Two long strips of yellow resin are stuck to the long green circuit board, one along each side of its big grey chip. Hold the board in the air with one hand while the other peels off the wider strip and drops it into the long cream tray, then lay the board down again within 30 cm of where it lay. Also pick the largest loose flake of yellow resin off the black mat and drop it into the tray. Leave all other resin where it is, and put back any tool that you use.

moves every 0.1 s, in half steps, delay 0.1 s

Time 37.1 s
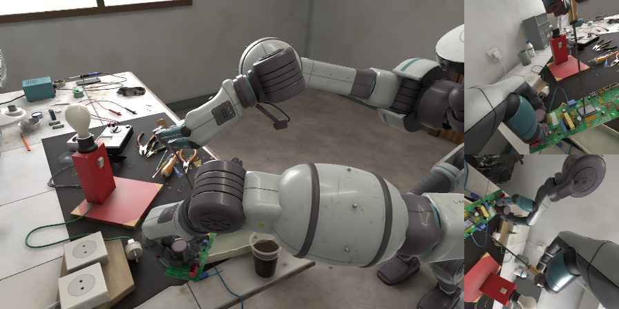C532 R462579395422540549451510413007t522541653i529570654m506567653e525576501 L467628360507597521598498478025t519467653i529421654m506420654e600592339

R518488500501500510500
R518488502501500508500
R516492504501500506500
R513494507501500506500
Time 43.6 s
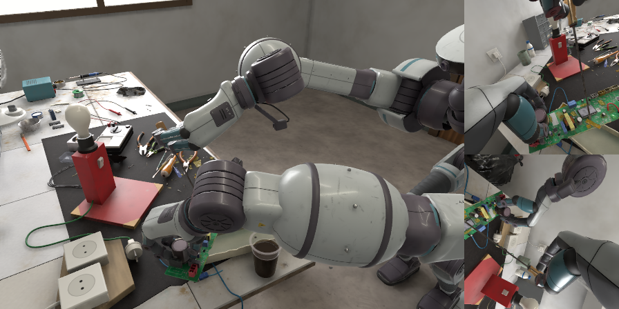C532 R462580395423542548451510413007t521542653i529569654m505568654e525576501 L467628360507598521598498478025t519467653i531422654m506421654e600592339

R510500499
R510500499
R508500499
R506498501
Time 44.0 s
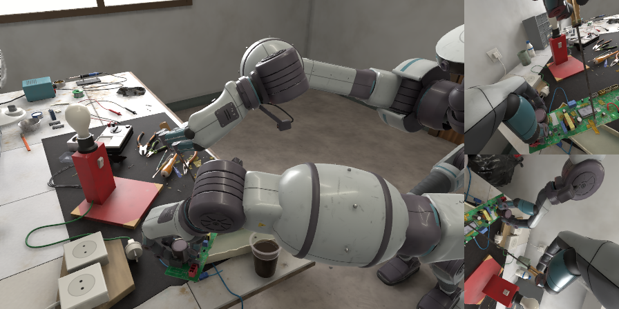C532 R464580394423542548451510413007t521542653i529569654m505568654e525576501 L467628360506598521598498478025t519467653i532422654m506421654e600592339

R504498500
Rt501529489
hold
hold
R497498506498502500500
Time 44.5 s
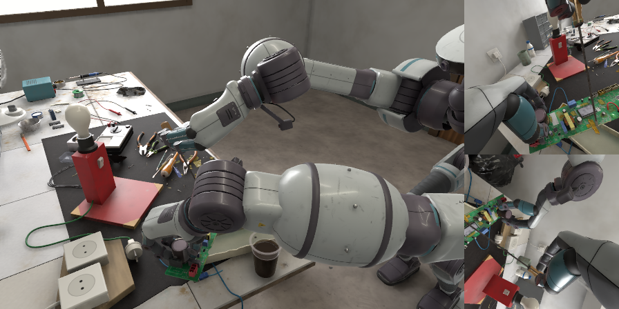C532 R465580394423542548451510413007t521542653i529569654m505568654e525576501 L467628360507597521598498478025t519467653i532422654m506421654e600592339

R495496510
R489494509498502500500
R485494505
R484496500 Lt506469489i498518493m500512495
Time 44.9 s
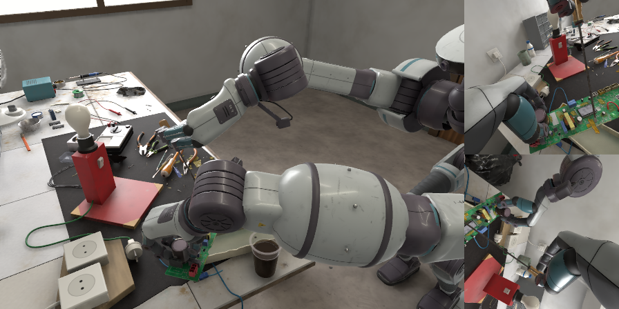C532 R463579396424543549450508414007t521541653i529569654m505568654e525576502 L467627360507597521598498478025t520467653i532422654m506421654e600592339

R484500496
R488502495
R496506496
R500506498
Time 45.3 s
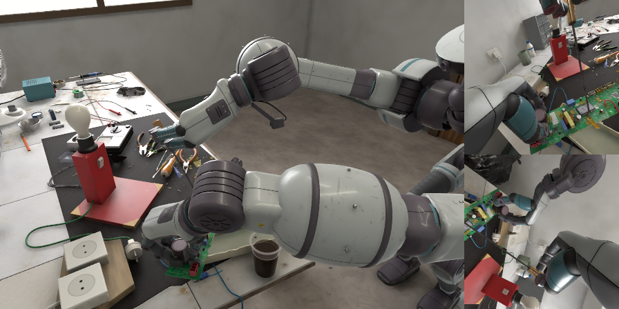C532 R460579395424543549450509414007t520541653i529569654m505568654e525576501 L467628360507597521598498478025t521466653i531421654m505421654e600592339

R502504500
R504502498
R508502499t502529489m502490494
R510500497
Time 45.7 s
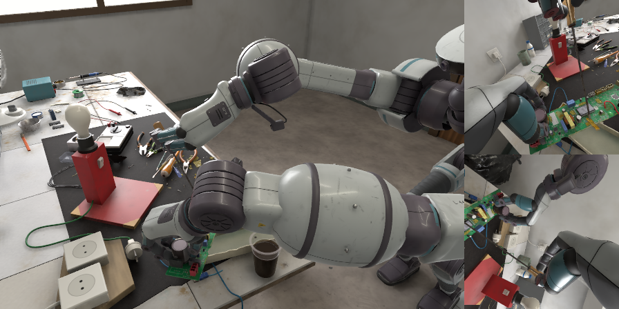C532 R461580395424543549450508414007t520541653i529569654m505568654e525577501 L467628360507598521598498478025t521466653i531421654m505421654e600592339

R510500497
R511500495 Lt504469490i499520493m501511496
R510500497
R510500497
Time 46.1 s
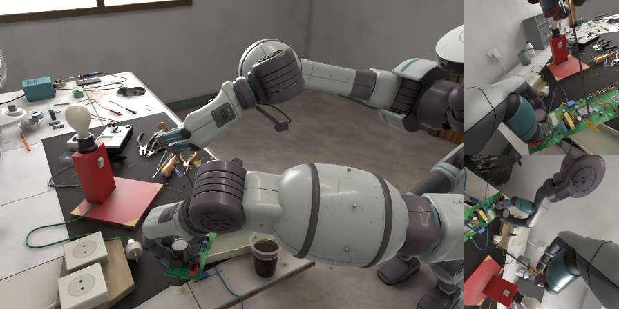C532 R463580394424543549450508414007t521541653i529569654m507568653e525577500 L467628360506598521598498478025t520466653i531421654m505421654e600592339

R508500499
hold
hold
hold
R496500500
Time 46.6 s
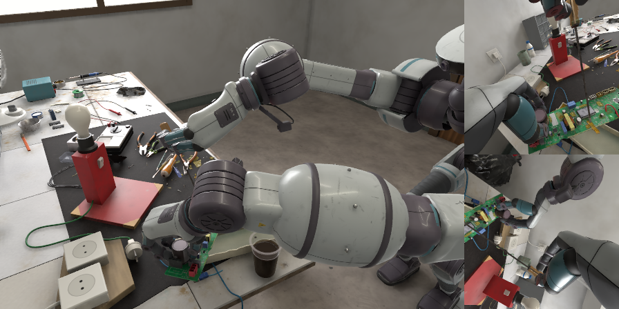C532 R464580394424543549450508414007t521541653i529569654m507567653e525577500 L467628360506598521598498478025t519467653i531421654m505421654e600592339

R492498501
R492500501
R492502501e502494504
hold
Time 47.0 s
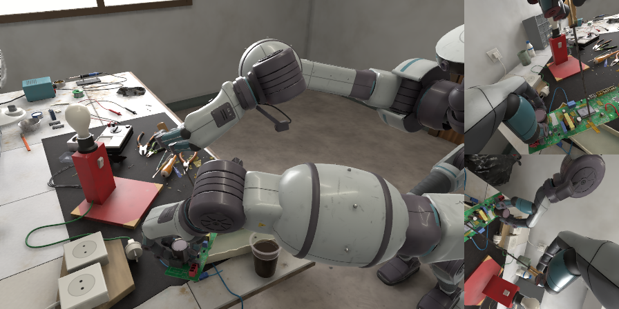C532 R462580394424543549450508414007t521541653i529569654m507568653e525577500 L467628360506598521598498478025t519467653i531421654m505421654e600592339

R498502500
R502506498
R502506498
R506502499
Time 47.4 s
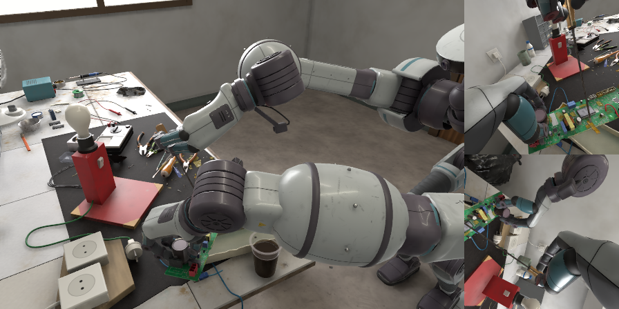C532 R462581394424543549450508414007t521541653i529569654m507568653e525576500 L467628360506598521598498478025t519467653i531421654m505421654e600592339

R508500499t503529489m500490496
R510500499
R510500497
R510500497
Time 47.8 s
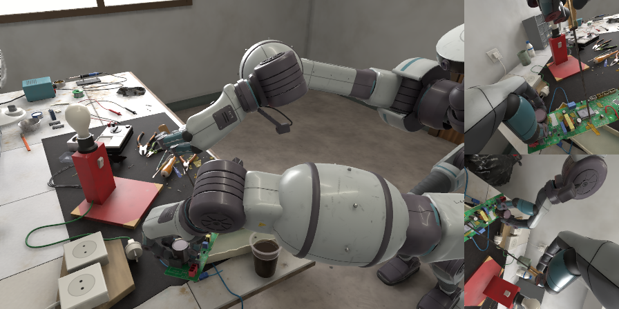C532 R463581394424543549450508414006t521541653i529569654m506567653e525576500 L467628360506598521598498478025t519467653i531421654m505421654e600592339

R510500497
R510500499
R508500499
Lt508469490
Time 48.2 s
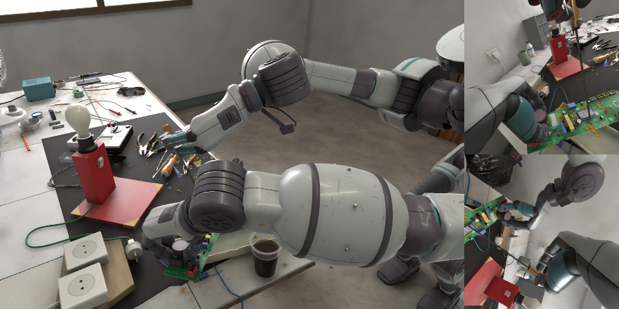C532 R465581393424543549450508414006t521541653i529568654m506567654e525576500 L467628360506598521597498478025t518467653i531422654m505421654e600592339

hold
Rt505523490i500487494m500496498 L500498500502498498500
Rt501494503i501508503m499505503
Rt501497503i501504503m499503503
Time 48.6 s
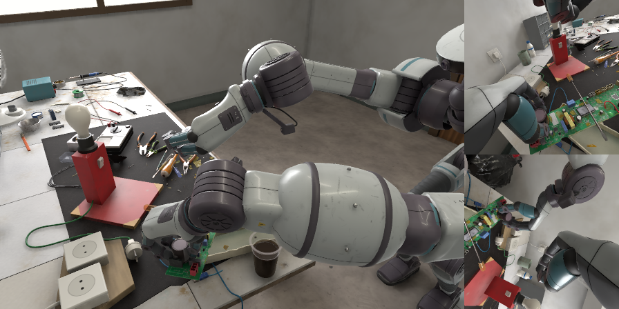C532 R466581393424543549450509414000t521551650i529563652m507561651e525576500 L467627360507597521598498479025t521467653i531421654m505421654e600592339

Rt501499503
Rt500502501i500498501m500500501
Rt501504499i500498499m500499500
Rt502515494i499490496m501495498 Lt504469490
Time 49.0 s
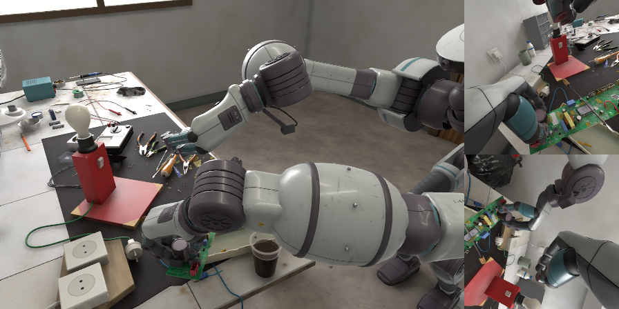C532 R466581393424543549450509414000t521549653i530567655m506564654e525576500 L467627360507597521598498479025t521467653i531421654m505421654e600592339

R496504504496498496500t501510496i499494497m500498499
R489510509491498489500t500495499i500507500m500509500
R480516516486496480500t500479502i500521502m499526504
R476522518481494472500t500477502i500517501m500520502
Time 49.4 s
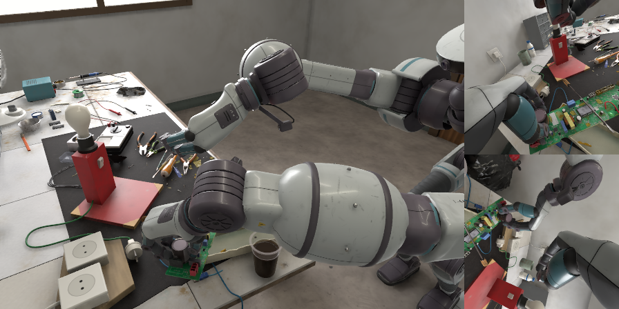C532 R464583394426549546451508413000t521550651i530569654m506568654e525577501 L467627360507597521598498479025t520467653i531421654m505421654e600592339

R472526521477494469500t500481501i500515500m500515500
R469526523477494469500
R469526523477494467500t500497500e497524532
R469526523477494467500e498522534
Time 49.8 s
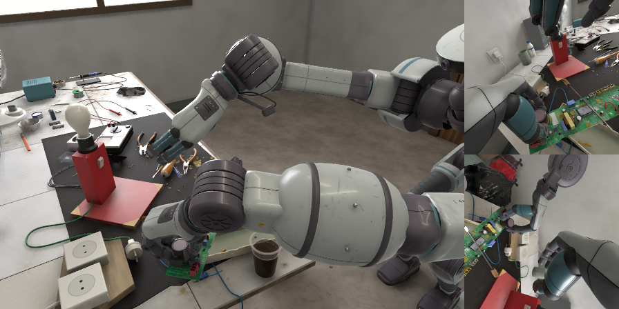C532 R459589398437571533456504410039t521528653i530587654m506587655e524584508 L467627360507597521598498479025t520467653i531421654m505421654e600592339

R469528523477496469500m500501500
R467528523477496469500
R467528523477494469500
R467530523479494470500
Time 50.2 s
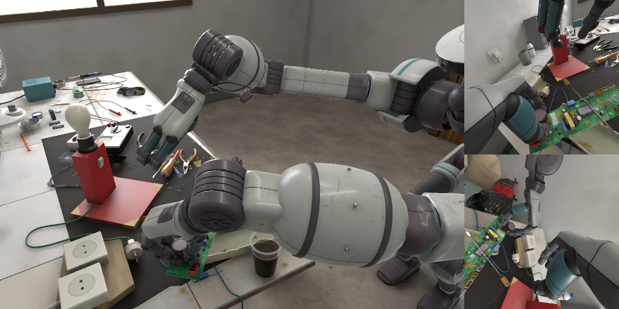C532 R453596402455587518460499408040t521528653i530588654m506588655e524589514 L467627360507597521598498479025t520467653i531421654m505421654e600592339

R467530523479494470500
R468530521477494469500
R467532523477494467500
R467532525477494467500
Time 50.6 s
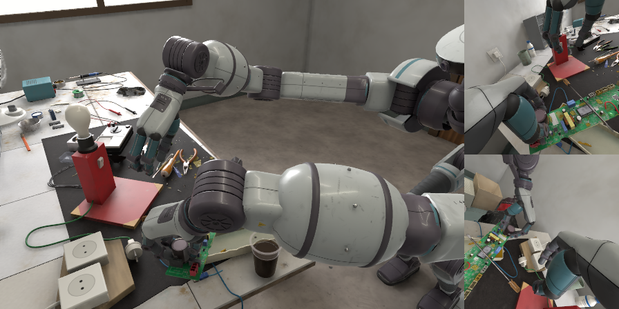C532 R447603406476597502463492407040t521528653i530588654m506588655e523596516 L467627360507597521598498479025t520467653i531421654m505421654e600592339

R467534523477496469500
R468536521479496470500
R470538519479494470500e499526486
R470542517479494470500e498524480
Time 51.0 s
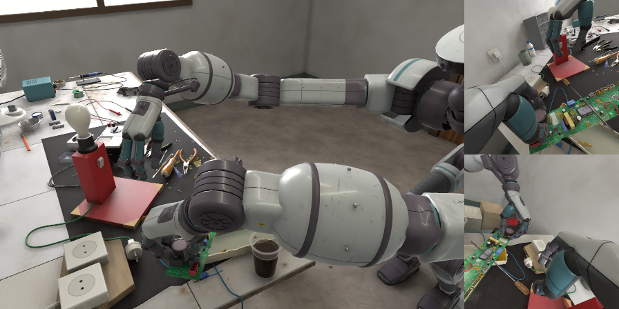C532 R442610409499599485464486408040t521528653i530588654m506589655e523603515 L467627360507597521598498479025t520467653i531421654m505421654e600592339

R470554515477496469500e497532474
R471566509479496470500e500534464
R480572498484496476500e502532466
R496570483491498487500
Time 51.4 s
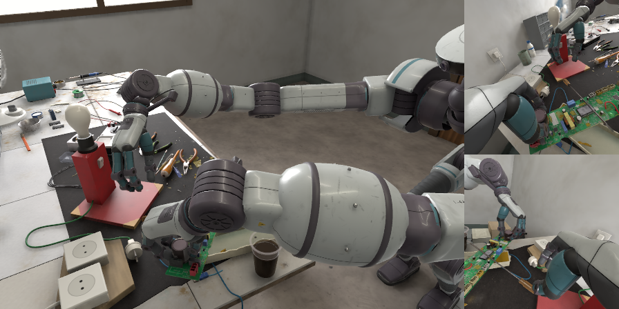C532 R437622411521593470464479409040t521528653i530588654m506589655e523609509 L467627360507597521598498479025t520467653i531421654m505421654e600592339

R506558479
R506540483
R503522490 L502498500
R502508496
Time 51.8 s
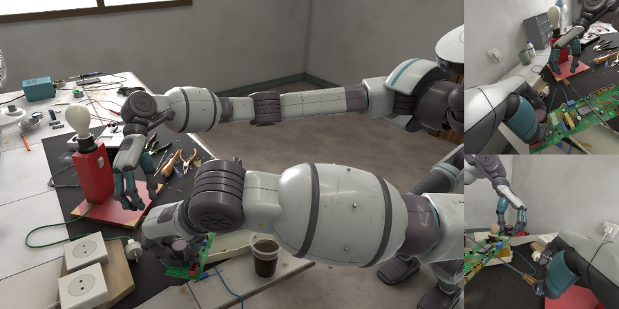C532 R437633408525591468464478409040t521528653i530588654m506589655e523616506 L467627360507597521598498479025t520467653i531421654m505421654e600592339

hold
Lt503469490
hold
R502506498
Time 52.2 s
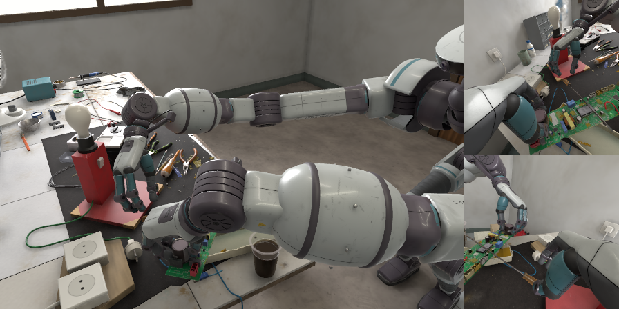C532 R437634407525592468464478409040t521528653i530588654m506588655e523617506 L467628360507597521598498479025t520467653i531422654m505421654e600592339

R504512496502498500500
R506522497
R507528495502498498500
R509532493 L500498500
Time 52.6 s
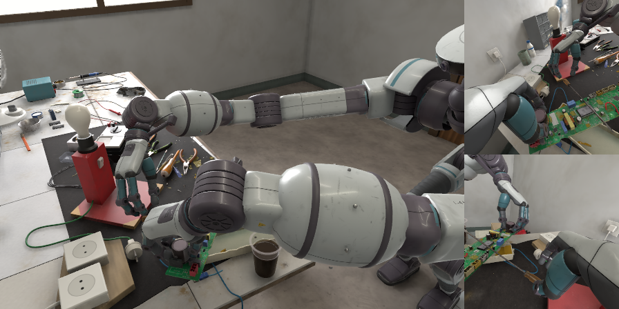C532 R438637407525592469464479409040t521528653i530588654m506589655e523618506 L467628360507597521598498479025t520467653i531422654m505421654e600592339

R509530491500498500500
R509526493
R507522493
R505516494
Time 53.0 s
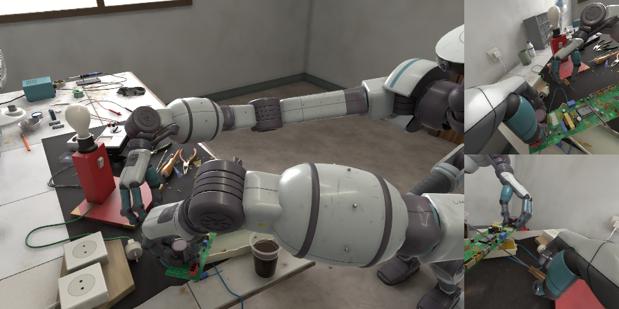C532 R440643405526592470465480408040t521528653i530588654m506589655e524622506 L467628360507597521598498479025t520467653i531422654m505421654e600592339

R504512496
R504508498
hold
hold
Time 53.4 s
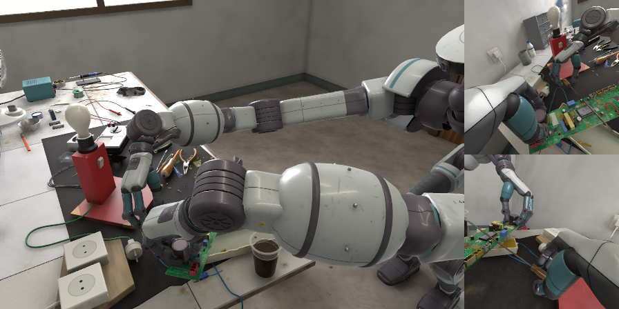C532 R441645404526592470465480408040t521528653i530588654m506589655e524623507 L467627360507597521598498479025t520467653i531422654m505421654e600592339

R500504498t501500500i500501500m500499500
Rt501504500i500497500m500496500
Rt500505500i500496500m500495500
Rt500505500m500495500
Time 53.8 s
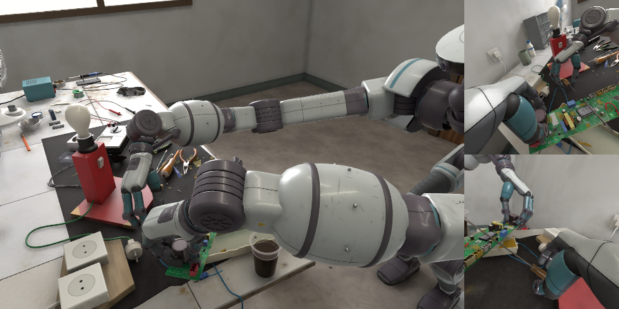C532 R441645404526592470465480408036t522530653i530587654m506586655e524623507 L467628360507597521598498479025t520467653i531422654m505421654e600592339

Rt500504500i500496500m500494500
Rt500504500i500496500m500495500
Rt500504500i500496500m500494500
Rt499504500i500496500m500494500
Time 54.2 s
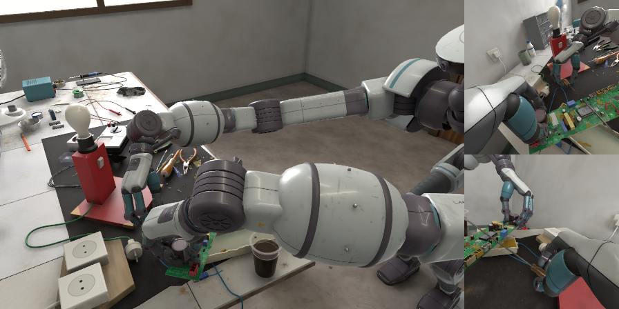C532 R441645404526592470465480408025t522535653i530582654m506579655e524623507 L467628360507597521598498479025t520467653i531422654m505421654e600592339

Rt499504500i500496500m500494500
Rt499504500i500496500m500494500
Rt500505500i500496500m500494500
Rt500500499i500496500m500499499
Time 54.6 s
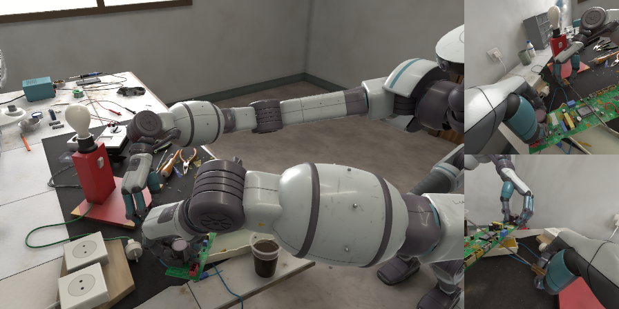C532 R441645404526592470465480408016t521539654i530577654m506573655e524623507 L467628360507597521598498479025t520467653i531422654m505421654e600592339

Rt500500499i500496500m500500499
Ri500495500
Rt500508499i500498499m500496499
Rt501516496i500494497m500493498
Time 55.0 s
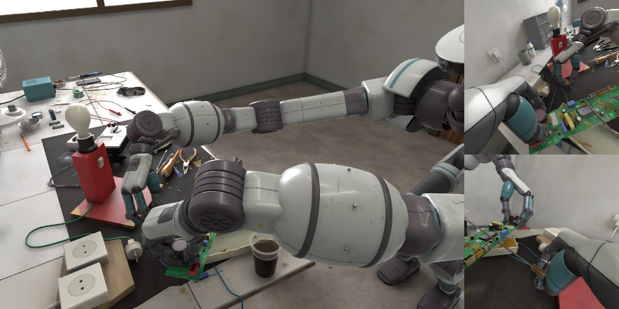C532 R441646404526592470465480408015t521538653i530573655m506573655e524623507 L467628360507597521598498479025t520467653i531422654m505421654e600592339

Rt502523493i500490496m501492497
Rt502522493i500488496m501492497
hold
Rm500491496
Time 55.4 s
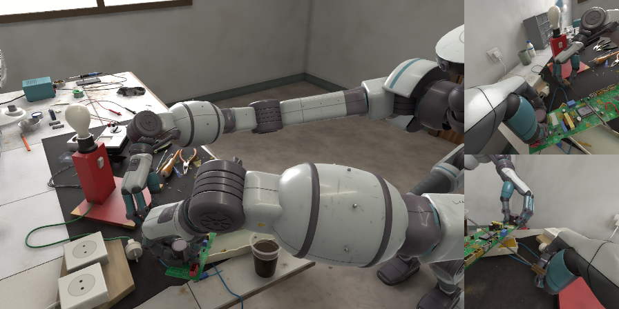C532 R441646404526592470465480408011t522541653i530573654m506572655e524623507 L467628360507597521598498479025t520467653i531422654m505421654e600592339

hold
hold
R500492500
R500480500
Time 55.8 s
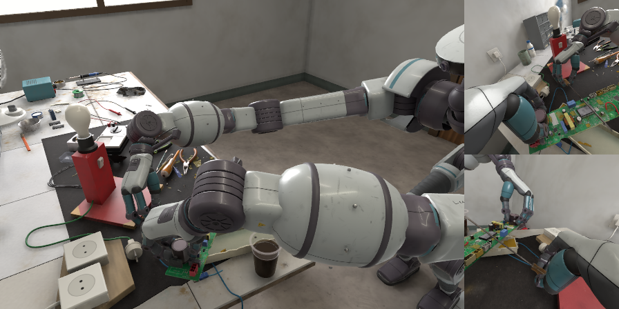C532 R441646404526592470465480408011t522541653i530573654m505572655e524623507 L467628360507597522598498479025t520467653i531422654m505421654e600592339

R503466506e497480510
R508452517
R510440537502504500500
R515432554502510498500
